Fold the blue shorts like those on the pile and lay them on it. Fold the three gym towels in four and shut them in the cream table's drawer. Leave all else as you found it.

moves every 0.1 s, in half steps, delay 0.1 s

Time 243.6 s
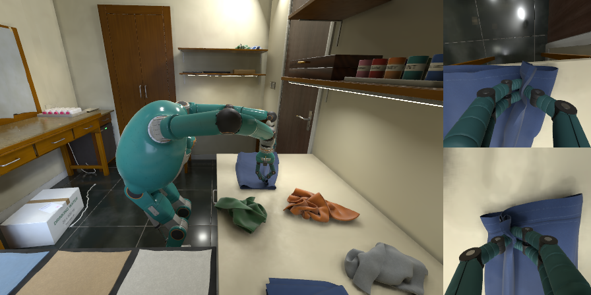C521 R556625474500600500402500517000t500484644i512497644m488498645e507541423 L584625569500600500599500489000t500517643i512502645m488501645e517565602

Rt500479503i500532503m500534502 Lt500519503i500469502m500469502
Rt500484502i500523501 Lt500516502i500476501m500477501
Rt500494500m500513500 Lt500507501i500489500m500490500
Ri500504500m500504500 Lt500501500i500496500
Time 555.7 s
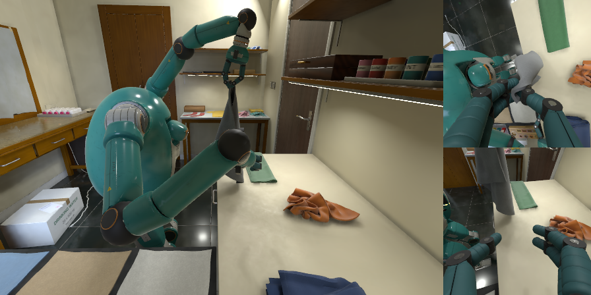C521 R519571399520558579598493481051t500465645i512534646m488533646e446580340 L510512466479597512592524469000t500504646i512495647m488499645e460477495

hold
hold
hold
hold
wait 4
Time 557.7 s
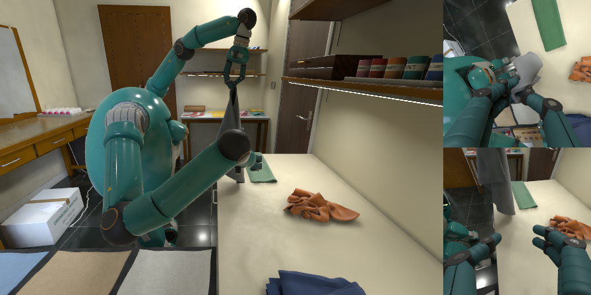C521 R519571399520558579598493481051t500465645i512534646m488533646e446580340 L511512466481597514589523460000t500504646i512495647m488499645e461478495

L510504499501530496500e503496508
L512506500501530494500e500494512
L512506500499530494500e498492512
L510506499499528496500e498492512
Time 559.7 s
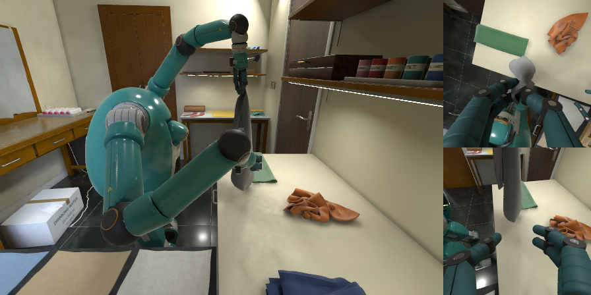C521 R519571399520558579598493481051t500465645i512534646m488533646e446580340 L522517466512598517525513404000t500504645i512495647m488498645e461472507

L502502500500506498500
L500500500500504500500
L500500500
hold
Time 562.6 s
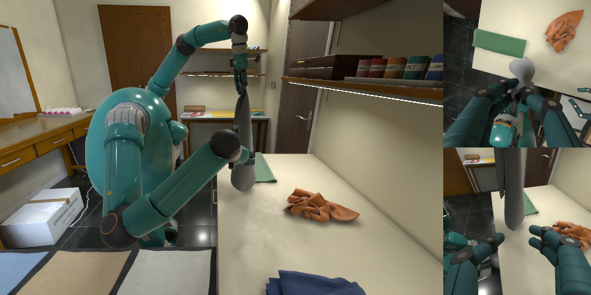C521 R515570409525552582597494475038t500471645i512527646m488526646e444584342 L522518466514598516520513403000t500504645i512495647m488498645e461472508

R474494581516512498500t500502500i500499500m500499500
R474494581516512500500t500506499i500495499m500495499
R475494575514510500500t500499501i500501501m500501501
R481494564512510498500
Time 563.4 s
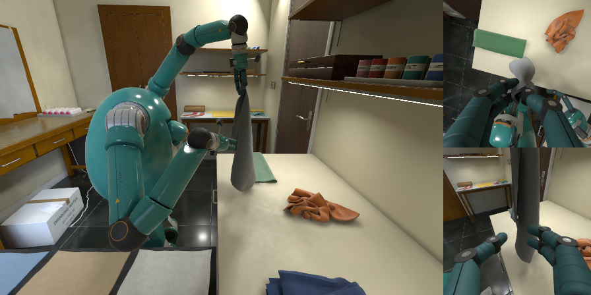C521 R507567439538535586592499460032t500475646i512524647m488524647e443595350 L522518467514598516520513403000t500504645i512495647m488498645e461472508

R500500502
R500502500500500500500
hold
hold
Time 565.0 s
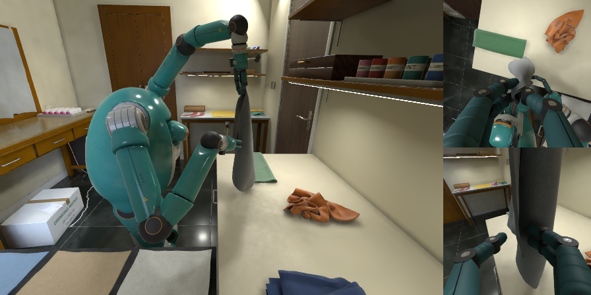C521 R515574458538534586591500459033t500474646i512525647m488525647e455601362 L522518467514598516520513403000t500504645i512495647m488498645e461472508

hold
hold
hold
hold
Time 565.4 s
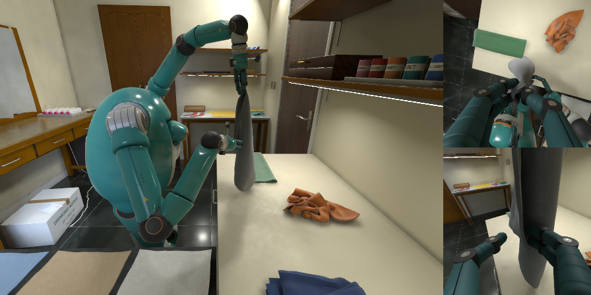C521 R516574458539534586591500459033t500474646i512525647m488525647e456601363 L522518466514598516520513403000t500504645i512495647m488498645e461472508

hold
hold
hold
hold
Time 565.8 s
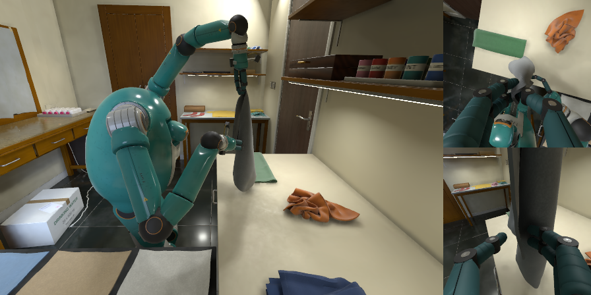C521 R515574458539534586591500459033t500474646i512525647m488525647e456601362 L522518466514598516520513403000t500504645i512495647m488498645e461472508

hold
hold
hold
hold
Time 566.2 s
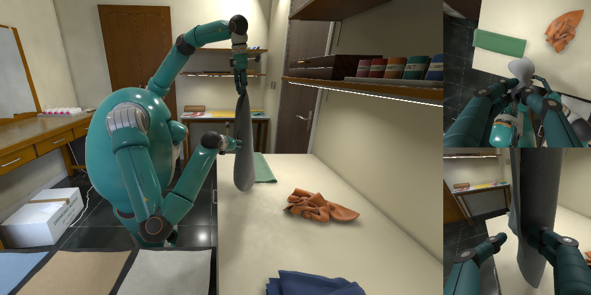C521 R515574458539534586591500459033t500474646i512525647m488525647e456601362 L522518466514598516520513403000t500504645i512495647m488498645e461472508

hold
hold
hold
hold
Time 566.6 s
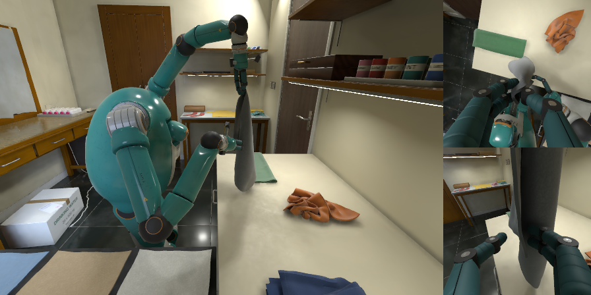C521 R515574458539534586591500459033t500474646i512525647m488525647e456601362 L522518466514598516520513403000t500504645i512495647m488498645e461472508

hold
hold
hold
hold
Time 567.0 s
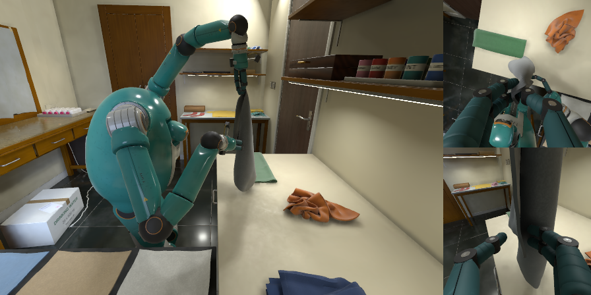C521 R515574458539534586591500459033t500474646i512525647m488525647e456601362 L522518466514598516520513403000t500504645i512495647m488498645e461472508

hold
hold
hold
hold
hold
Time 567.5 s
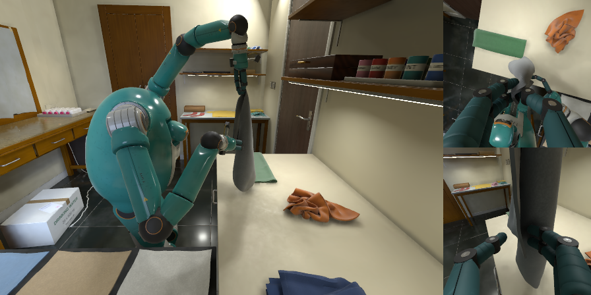C521 R515574458539534586591500459033t500474646i512525647m488525647e456601362 L522518466514598516520513403000t500504645i512495647m488498645e461472508

hold
hold
hold
hold
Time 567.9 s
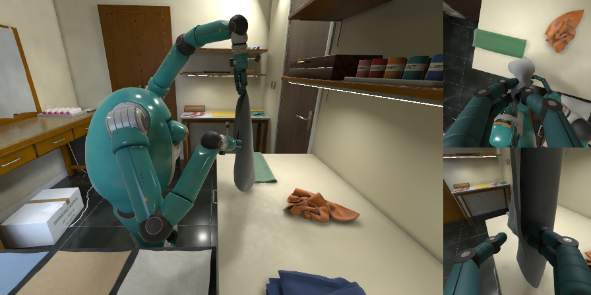C521 R515574458539534586591500459033t500474646i512525647m488525647e456601362 L522518466514598516520513403000t500504645i512495647m488498645e461472508

hold
hold
hold
hold
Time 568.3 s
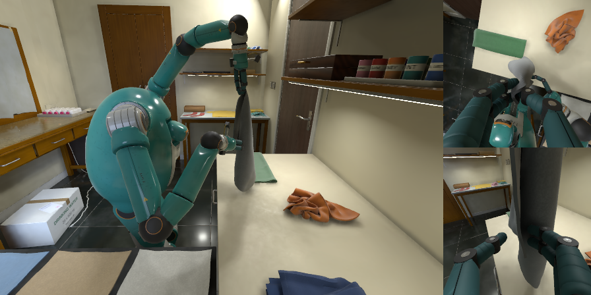C521 R515574458539534586591500459033t500474646i512525647m488525647e456601362 L522518466514598516520513403000t500504645i512495647m488498645e461472508

hold
hold
Rt500502500i500497500m500498500
Rt500505500i500494500m500494500
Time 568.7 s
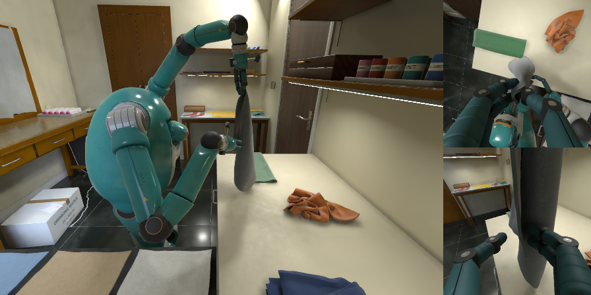C521 R515574458539534586591500459033t500474646i512525647m488525647e456601362 L522518466514598516520513403000t500504645i512495647m488498645e461472508

Rt500505500
Rt500505500i500494500m500494500
Rt500505500i500494500m500494500
Rt500505500i500494500m500494500
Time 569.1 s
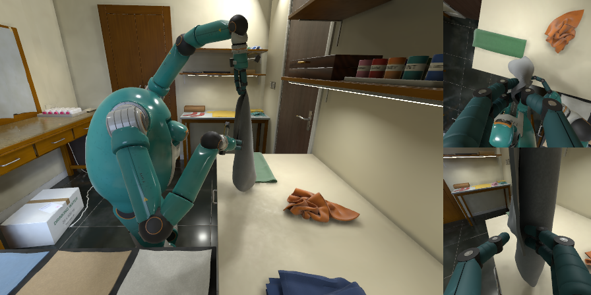C521 R515574458539534586591500459022t500479646i512519647m488519647e456601362 L522518466514598516520513403000t500504645i512495647m488498645e461472508

Rt500505500i500494500m500494500
Rt500505500i500494500m500494500
Rt500505500i500494500m500494500
Rt500505500i500494500m500494500
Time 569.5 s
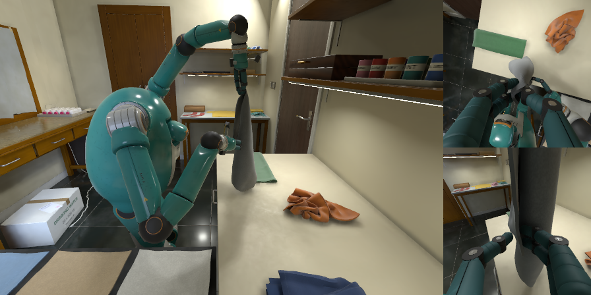C521 R515574458539534586591500459010t500485646i512512647m488512647e456601362 L522518466514598516520513403000t500504645i512495647m488498645e461472508

Rt500505500i500494500m500494500
Rt500505500i500494500m500494500
Rt500506499i500493499m500493499
Rt500505498i500495498m500495498
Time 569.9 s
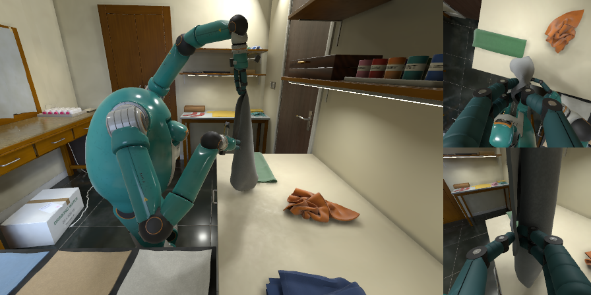C521 R515574458539534586591500459002t500489647i512507648m488508648e456601362 L522518466514598516520513403000t500504645i512495647m488498645e461472508

Rt500517492i500486493m500486493
Rt500527485i500479488m500478488
Rt500532480i500474485m500473485
Ri500475486
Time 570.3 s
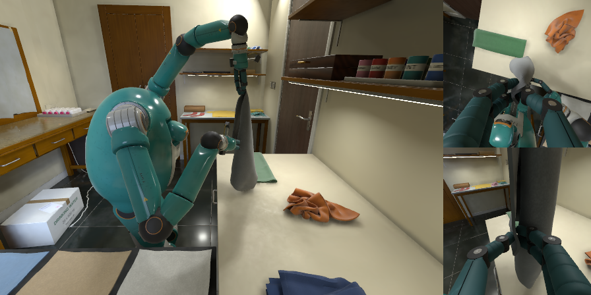C521 R515574458539534586591500459000t500489646i512505647m488507648e456601362 L522518466514598516520513403000t500504645i512495647m488498645e461472508

hold
hold
hold
hold
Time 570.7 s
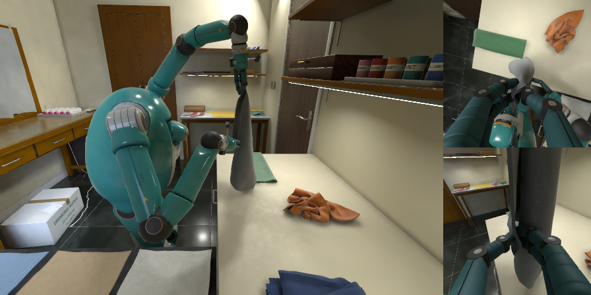C521 R515574458539534586591500459000t500490646i512505647m488507648e456601362 L522518466514598516520513403000t500504645i512495647m488498645e461472508

hold
hold
hold
hold
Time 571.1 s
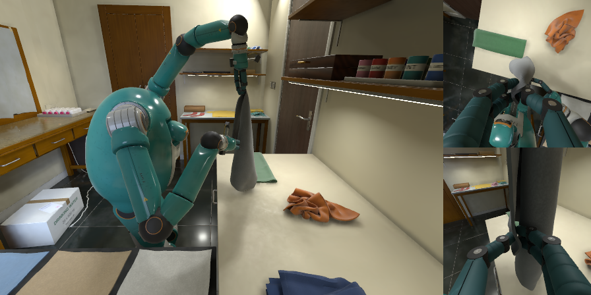C521 R515574458539534586591500459000t500490646i512505647m488507648e456601362 L522518466514598516520513403000t500504645i512495647m488498645e461472508

hold
hold
hold
hold
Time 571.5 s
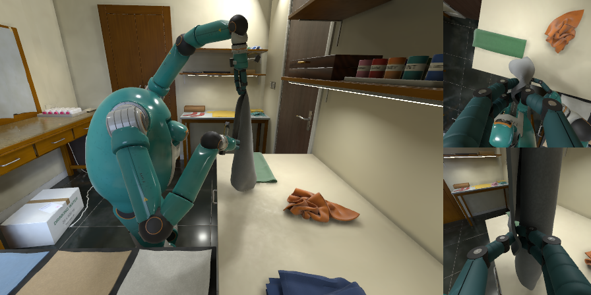C521 R515574458539534586591500459000t500490646i512505647m488507648e456601362 L522518466514598516520513403000t500504645i512495647m488498645e461472508

hold
hold
R500496498498500500500 L500498502498498500500
R501494496 L500498502498496500500
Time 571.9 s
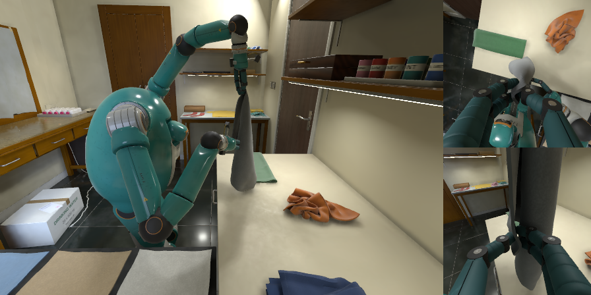C521 R515574458539534586591500459000t500490646i512505647m488507648e456601362 L522518466514598516520513403000t500504645i512495647m488498645e461472508

R501492492496498499500 L499498504496494499500
R502490486492496499500 L497498506494492501500
R503488482490496499500 L497494510492488501500
R503486480488496498500 L496494512490484501500
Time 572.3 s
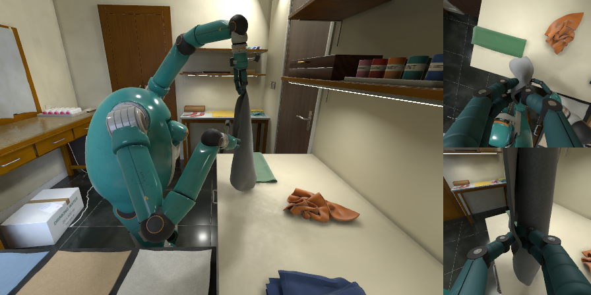C521 R516573456538537585592498460000t500490646i512505647m488507648e458598361 L522517467513598514524510404000t500504645i512495647m488498645e461471510

R503480476486496498500 L496494514486482500500
R504476474484494498500 L494494515484480502500
R504474472482494497500e531456482 L493492517484476502500
R505468468480492497500e533452483 L495492520484472502500e496492542
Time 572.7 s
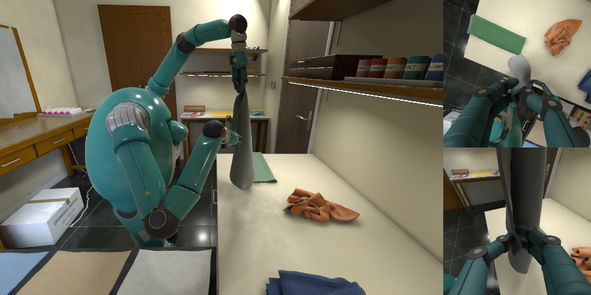C521 R516569451535545582593493464000t500490646i512505647m488507648e463591356 L521516470511599506537501407000t500504645i512495647m488498645e459469516

R505464468478492497500 L493494519482472501500e496494552
R506462471478492497500 L495496521480472501500e494494556
R505466477482494497500 L493496519482474501500e490492543
R505474482486494498500 L494498513486480502500
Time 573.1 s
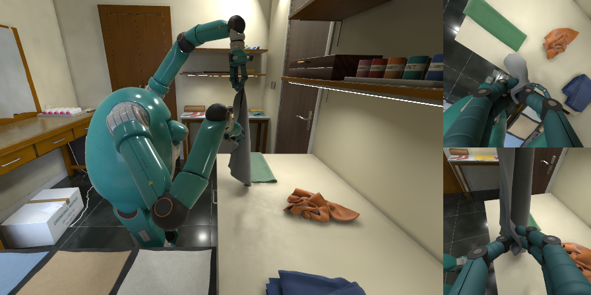C521 R517561445532556576595485471000t500490646i512505647m488507648e470579352 L520515474510599494555489417000t500504645i512495647m488499645e458467526

R504478484486496498500 L497498510488482500500
R504474484486496498500 L497496510490484501500e491498531
R504476486488496498500 L496502514490484501500e501504536
R504478488488496498500 L496502514488482500500
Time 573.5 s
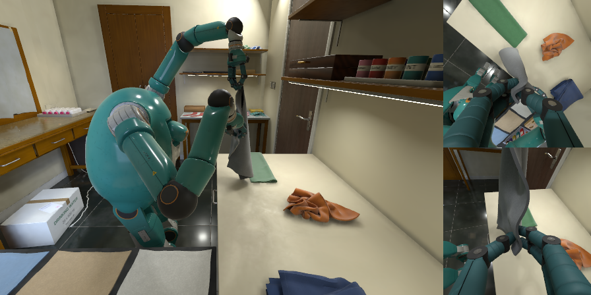C521 R518557441531563571595481475000t500490646i512505647m488507648e475570350 L519514476510599486566483426000t500504645i512495647m488499645e456467533

R504478488486496498500 L496504514488482502500
R502474488486494498500 L494498511488484500500
R501476490488494498500 L494502511488482500500
R503476490488496498500 L496504512488482502500
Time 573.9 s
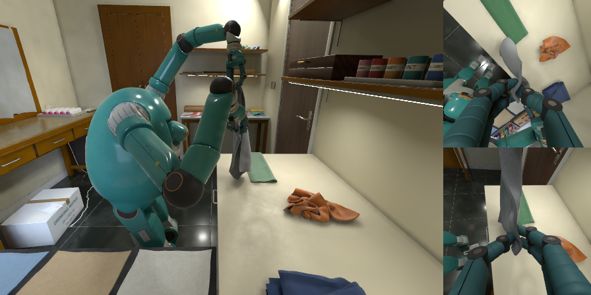C521 R518551438529570565596477481000t500490646i512504647m488507648e479562350 L518515479512597478575477438000t500504645i512495647m488499645e455467540

R505476491486496498500 L496504512488484502500e493504531
R505476493486496498500 L496506514490484501500e496510540
R503476494488496498500 L494506513490482501500
R503478494488496498500 L496506512488482500500
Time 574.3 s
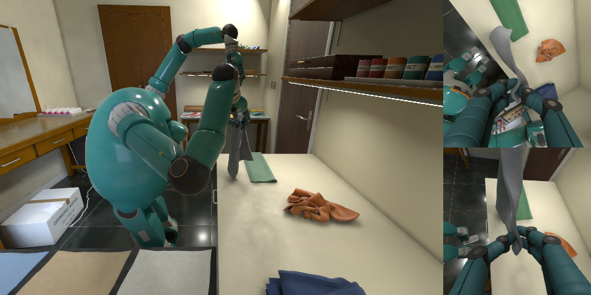C521 R519546436528575559596474487000t500491646i512504647m488507648e483554351 L517515481514595472583473451000t500504645i512495647m488499645e453467547

R501476494488496498500 L495504509488484500500
R503474494486496498500t500529482 L494508511488482502500
R505470497482494497500e513446508 L493512517486478502500e486512542
R505462497480492497500e511428508 L493514521482474501500e482516552
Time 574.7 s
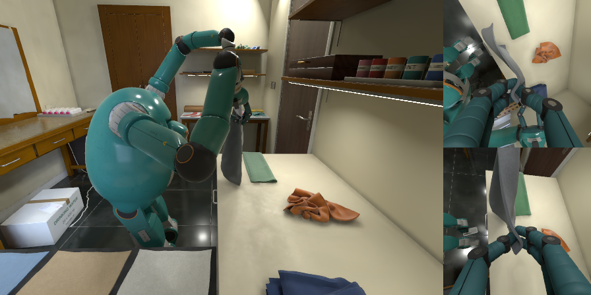C521 R520541434528580553596472492000t500492645i512504647m488506648e486546353 L516517484518592465589470465000t500504645i512495647m488499645e450468554

R504460499478492497500e508426511 L491516521480472501500e477512549
R504462503480492497500e510432516 L491516519482472501500e479514545
R504464503482494497500e508436517 L492512515484474502500e482516542
R503472505484496498500e508446517 L496518516486476502500
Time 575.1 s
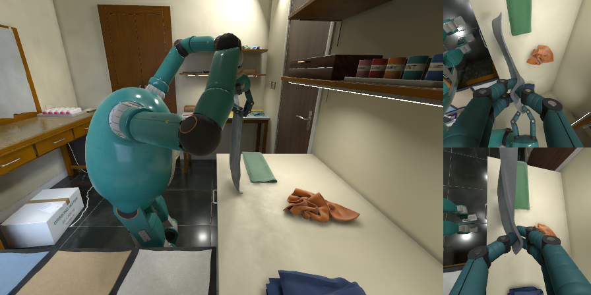C521 R520532434527587541595469503000t500492645i512504647m488506648e488531356 L515520488525587457594467488000t500504645i512495647m488499645e446471564

R503470507486496496500e505454519 L496512514486480500500
R501476506488496498500e507464519 L494510511488484500500e486512526
R499480504490496499500e506468517 L495508509490486501500e492516525
R501488504490496499500e504476513 L497512510493488503500e497514520
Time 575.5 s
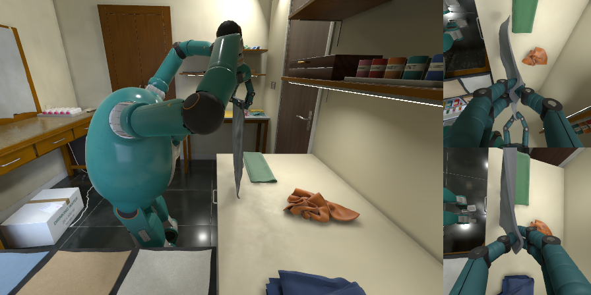C521 R521526435527591533594469509000t500493645i512504647m488506648e490521360 L514522490532582452594467506000t500504645i512495647m488499645e442473571

R501486504e499478508 L499502506496492499500
R500492502498500500500e494482501 L497500504498496500500
hold
L500500502
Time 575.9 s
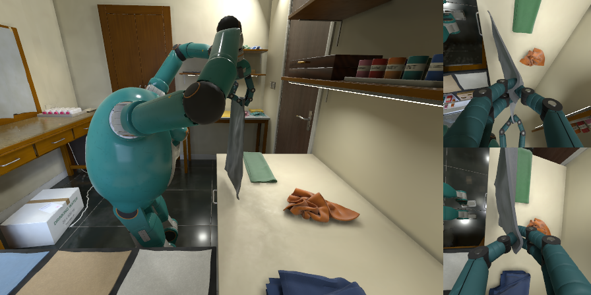C521 R521524436527592529594469512000t500493645i512504647m488506648e490516362 L513524492534580451594469513000t500504645i512495647m488499645e441475574

R502502498500500500500
hold
hold
hold
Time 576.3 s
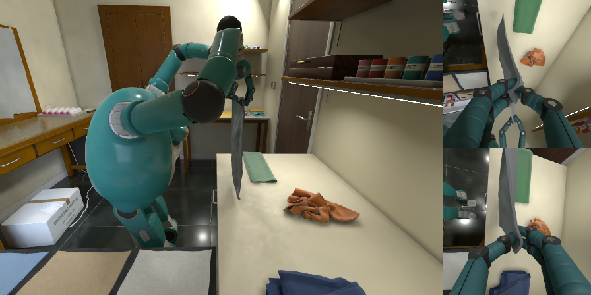C521 R521524436527592529594469513000t500493645i512504647m488506648e490516362 L513524492534580451594469513000t500504645i512495647m488499645e441475574

hold
hold
hold
hold
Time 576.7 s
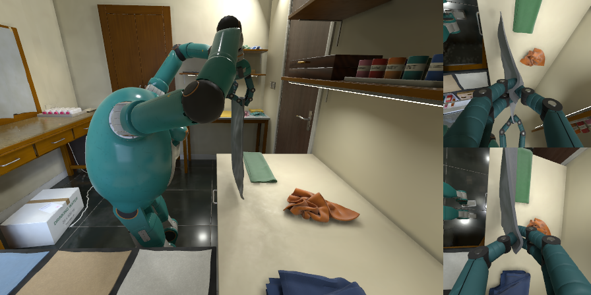C521 R521524436527592529594469513000t500493645i512504647m488506648e490516362 L513524492534580451594469513000t500504645i512495647m488499645e441475574

hold
hold
hold
hold
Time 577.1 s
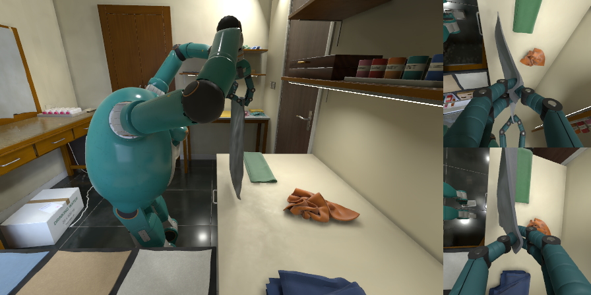C521 R521524436527592529594469513000t500493645i512504647m488506648e490516362 L513524492534580451594469513000t500504645i512495647m488499645e441475574

hold
hold
hold
hold
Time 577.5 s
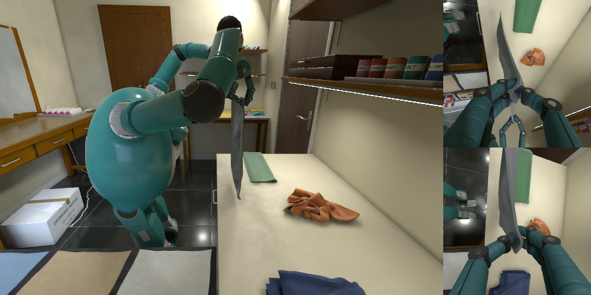C521 R521524436527592529594469513000t500493645i512504647m488506648e490516362 L513524492534580451594469513000t500504645i512495647m488499645e441475574

hold
hold
hold
hold
